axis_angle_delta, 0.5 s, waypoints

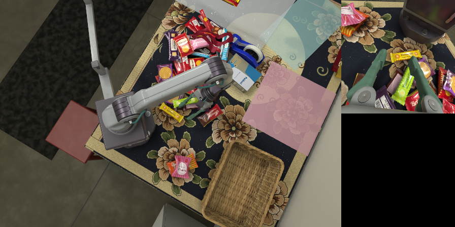R 269 -20 90, -74 -24 -62, -30 96 -2, 54. Camera 159 -140 1007, 4 14 -99, 96 -27 0

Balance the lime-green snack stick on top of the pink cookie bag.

position: 2.0 5.3 -1.3; rotation: 0.10 0.04 -0.99 18.1
